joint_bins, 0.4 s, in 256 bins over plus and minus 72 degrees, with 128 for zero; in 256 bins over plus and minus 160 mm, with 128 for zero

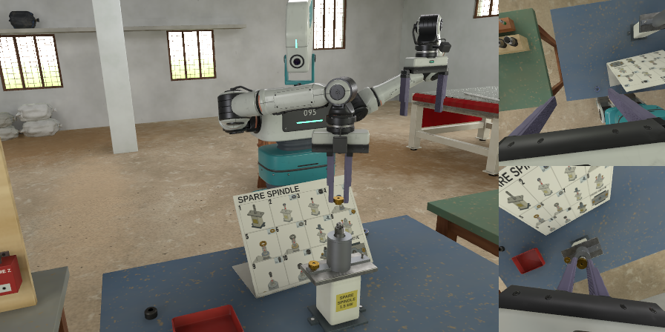R joints 106 20 -93 62 -78 99 -105, 569 -141 331, 1 0 -100, 53 85 0, 24. L joints 144 58 -103 103 -53 115 -130, 341 300 478, 0 0 -100, 0 -100 0, 128. Torso joints 391. Base. Camera 1352 -633 689, -91 31 -29, 33 94 -4

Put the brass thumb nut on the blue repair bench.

129 164 126 166 127 126 167 0 128 128 128 128 128 128 128 255 128 128 128 128
